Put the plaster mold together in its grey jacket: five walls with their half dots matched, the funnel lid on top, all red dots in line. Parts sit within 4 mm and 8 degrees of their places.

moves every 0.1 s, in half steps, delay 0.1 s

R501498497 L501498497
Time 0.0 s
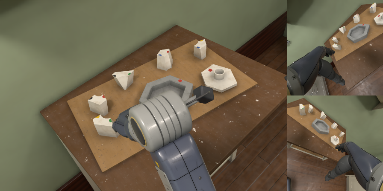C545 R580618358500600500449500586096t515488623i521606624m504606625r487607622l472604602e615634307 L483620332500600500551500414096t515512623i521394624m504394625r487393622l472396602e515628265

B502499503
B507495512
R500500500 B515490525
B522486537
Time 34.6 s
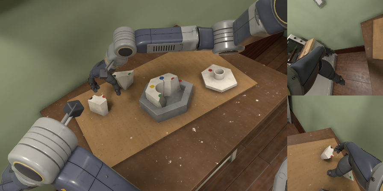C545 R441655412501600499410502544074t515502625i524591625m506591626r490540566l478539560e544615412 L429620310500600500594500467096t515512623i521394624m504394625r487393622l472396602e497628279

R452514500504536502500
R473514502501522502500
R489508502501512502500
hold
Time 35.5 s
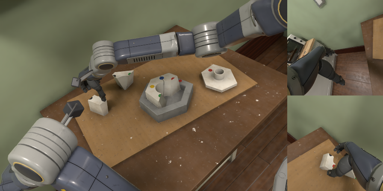C545 R431659413500600500424500565074t515502625i524591625m506591626r490540566l478539560e530612407 L430620310500600500594500467096t515512623i521394624m504394625r487393622l472396602e497628279

R502536499i500495500m500495500
R500538500t500504500i500495500
R502532499t500504500i500495500m500495500
R503522498t500504500i500495500m500495500
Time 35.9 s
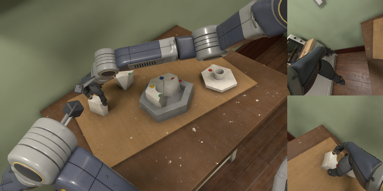C545 R431666413500600500424500565066t515506625i524587625m506587626r490540566l478539560e530614405 L429620310500600500594500467096t515512623i521394624m504394625r487393622l472396602e497628279

R502510499t500504500i500495500m500495500
Rt500504500i500499500m500499500
Rt500504500i500501500
Rt500501500i500499500m500498499
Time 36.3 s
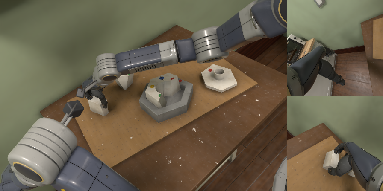C545 R431670413500600500424500565058t515510625i524583625m506583626r490540566l478539560e530614405 L429620310500600500594500467096t515512623i521394624m504394625r487393622l472396602e497628279

Rt500506500i500495500m500495499r500500498l501501499
Rt501512499i500492500m500492499r500500497l501500497
Rt501515499m500492499
Rt501515498i499492499r500500497l501500497
Rt501515498m500492498r500500497l501500497
hold
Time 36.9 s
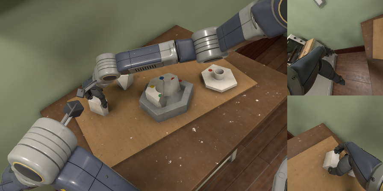C545 R431670413500600500424500565055t515511625i524581626m506581625r490540563l479539557e530614405 L429620310500600500594500467096t515512623i521394624m504394625r487393622l472396602e497628279

Rm500492499r500500497l500500498
R503496498r500501497l500500498
R503492498
R502488499r500501498l500501498
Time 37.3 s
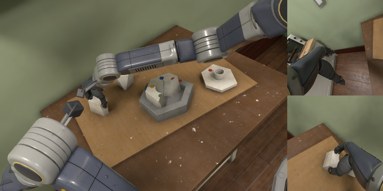C545 R431670413500600500424500565055t515511624i524581625m506581625r490540560l479539554e531614405 L429620310500600500594500467096t515512623i521394624m504394625r487393622l472396602e497628279

R502480499
R502456499r500501498e496486514
R507432500500496500500e499482522
R522420501500486500500l500501499e516488528
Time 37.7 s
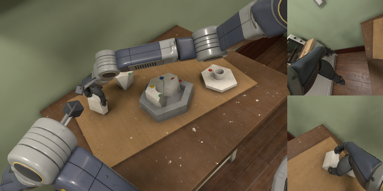C545 R431665413500600500424500565055t515511624i524581625m506581626r490541558l479540552e531613406 L429620310500600500594500467096t515512623i521394624m504394625r487393622l472396602e497628279

R540418502500476500500r499501499e535494533
R565434504500460500500e561504534
R583456507499446498500e584512530
R595478508499440498500e595514524
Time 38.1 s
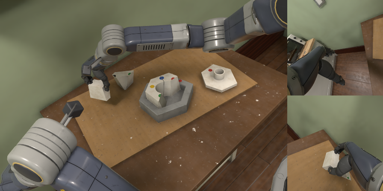C545 R439648414499600500413499549055t515511624i524581625m506581626r490542556l478541551e540613413 L429620310500600500594500467096t515512623i521394624m504394625r487393622l472396602e497628279

R596490507500436500500
R598498506500434500500
R598500506499436498500
R596498507499436498500
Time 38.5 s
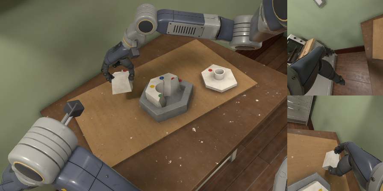C545 R460646416499600501400499504055t515511624i524581625m506581626r490542556l478541551e561616416 L430620310500600500594500467096t515512623i521394624m504394625r487393622l472396602e497628279

R598498506499434498500
R599500507499434498500
R599500507497434499500e548484507
R597498508497436499500e541480511
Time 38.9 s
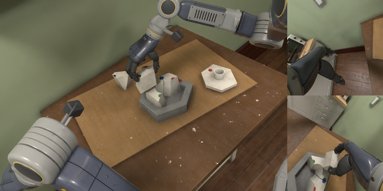C545 R482646417500600501410500456055t515511624i524581625m506581626r490542556l478541551e576616416 L430620310500600500594500467096t515512623i521394624m504394625r487393622l472396602e497628279

R593498509499440498500e534480510
R579500505499448498500e524482509
R564500502499458498500
R540498502499474498500
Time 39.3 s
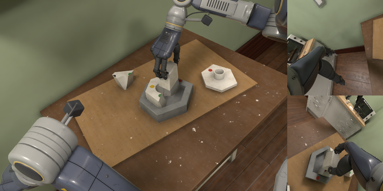C545 R501646419499600500438500421055t515511624i524581625m506581626r490542556l478541551e585612417 L430620310500600500594500467096t515512623i521394624m504394625r487393622l472396602e497628279

R518498499499488498500t500515498r500501499l500501500
R508498498499494498500
hold
hold
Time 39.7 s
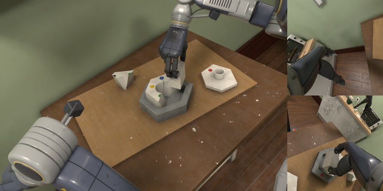C545 R507646420500600500449500414055t515511624i524581625m506581626r490543556l478542551e586611417 L430620310500600500594500467096t515512623i521394624m504394625r487393622l472396602e497628279

R501498497
hold
hold
R498504497500500504500
R495512499501502506500
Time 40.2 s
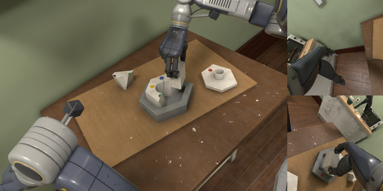C545 R507646420500600500449500414055t515511624i524581625m506581626r490543556l478542551e586611418 L430620310500600500594500467096t515512623i521394624m504394625r487393622l472396602e497628279

R496524498500502504500
R501536497
R501542497
R501544497
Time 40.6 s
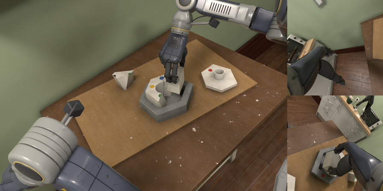C545 R506653420497600500449498414055t515511624i524581625m506581626r490543556l478542551e586614415 L430620310500600500594500467096t515512623i521394624m504394625r487393622l472396602e497628279

R503540498
R506532499e501504495
R505524497
R505518497
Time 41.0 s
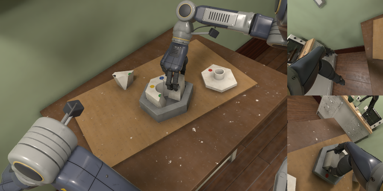C545 R506662420497600500449498414055t515511624i524581625m506581626r490543556l478542551e586616412 L429620310500600500594500467096t515512623i521394624m504394625r487393622l472396602e497628279

R503512498
R502508499
R501508497
R502506496
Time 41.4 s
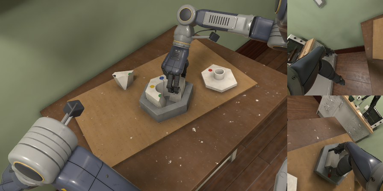C545 R507665420497600500449498414055t515511624i524581625m506581626r490543556l478542551e586617411 L430620310500600500594500467096t515512623i521394624m504394625r487393622l472396602e497628279

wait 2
Rt501511500i500495500m500494499
Rt500504500i500498500m500498500
Rt500499500i500501500m500501500
Rt500498500i500502500m500502500
Rt500497500i500504500m500503500
Rt500496500i500504500m500504500
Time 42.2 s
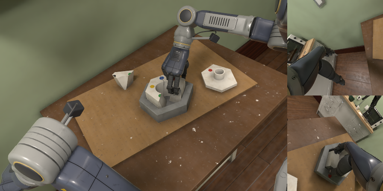C545 R507666420497600500449498414059t515509624i524583625m506583626r490543556l478542551e586618410 L430620310500600500594500467096t515512623i521394624m504394625r487393622l472396602e497628279

Rt500496500i500505500m500505500r500499504l501498503
Rr500499503l500499503
R501494497t500499500r500498507l500499504
R501486497r500499504l500499502
